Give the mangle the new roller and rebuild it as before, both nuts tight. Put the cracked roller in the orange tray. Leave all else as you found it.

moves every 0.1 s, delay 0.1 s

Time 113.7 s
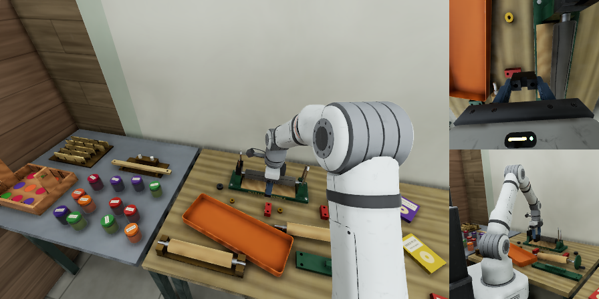C540 R540662381501600500527500596052e541547308

R480537492
R490527496
R496517499
R500508500
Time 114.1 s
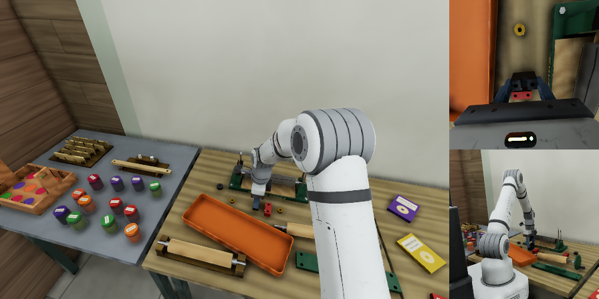C540 R531676378500600500527500596052e536552313

hold
hold
R500501500
hold
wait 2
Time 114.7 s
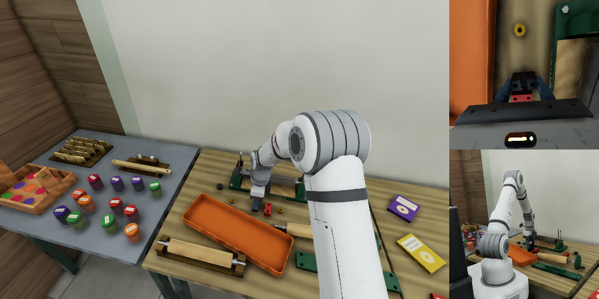C540 R531678378500600500527500596052e536553314

R500501500500500500521
hold
hold
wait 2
R500501500
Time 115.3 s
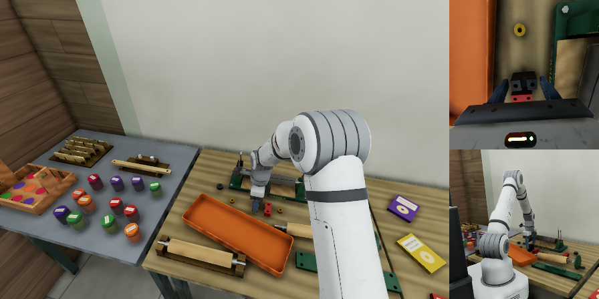C540 R531678378500600500527500596071e536553314

R500499500
R500491500
R500479501
R497467507
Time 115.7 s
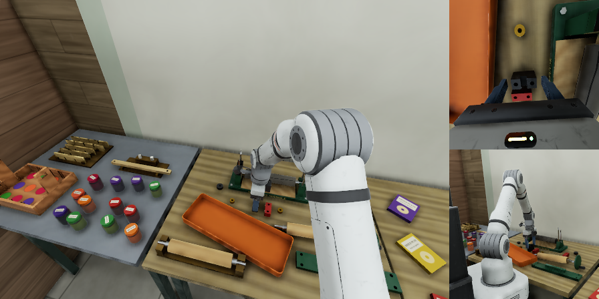C540 R531675378500600500527500596073e536552313

R494459514
R491455521
R489455524
R487456526
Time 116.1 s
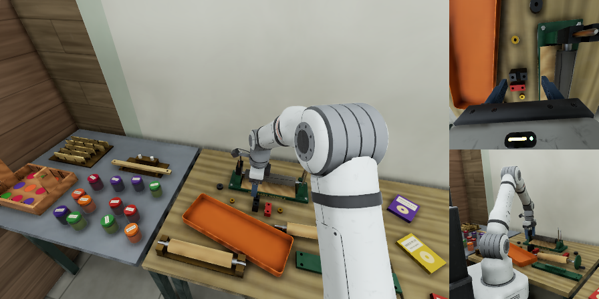C540 R529658385500600500527500596073e536548309

R486457528
R486458530
R486462532
R484471534
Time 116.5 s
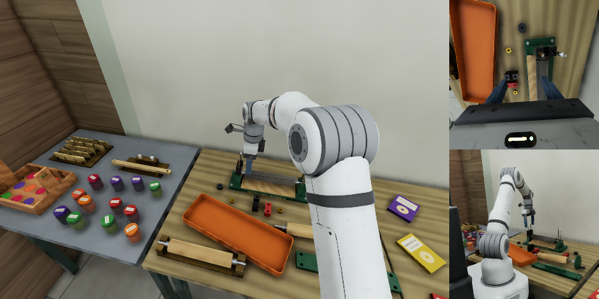C540 R523640396500600500527500596073e534549310

R484484534
R486506530
R489527524
R493544515
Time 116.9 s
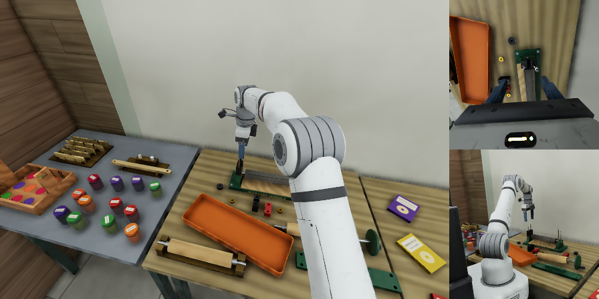C540 R518636409500600500527500596073e531559318

R496550509
R498547504
R499539501
R500527499
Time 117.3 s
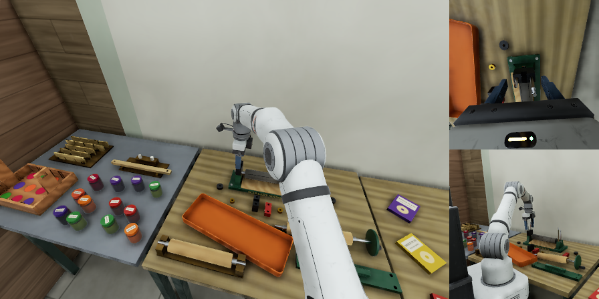C540 R516655413500600499527500596073e529569325

R500516499
R500507500
R500503500
hold
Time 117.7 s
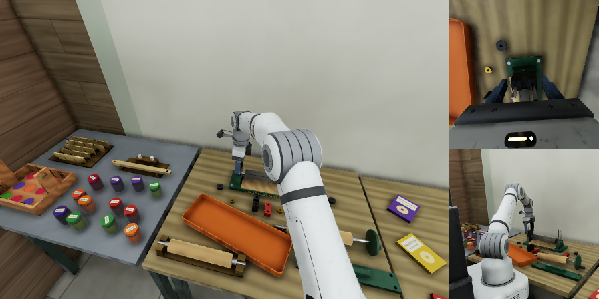C540 R516661413500600500527500596073e529571327

hold
R500500500500500500469
hold
hold
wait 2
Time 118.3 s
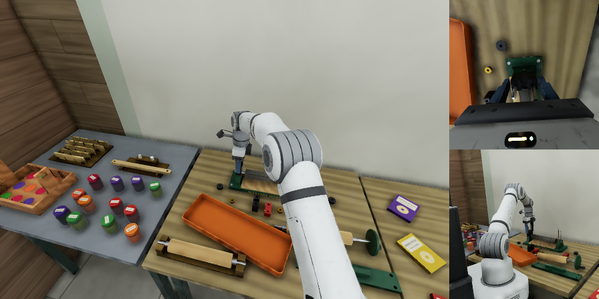C540 R516660413500600500527500596056e529571327

hold
R500499500
R500489500
R500477500
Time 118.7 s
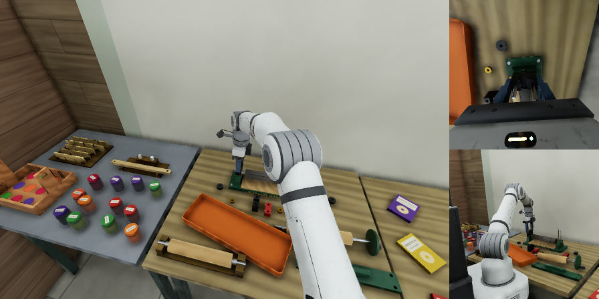C540 R516660413500600500527500596052e529571327

R500467499
R500463499
R500461500
R500462500
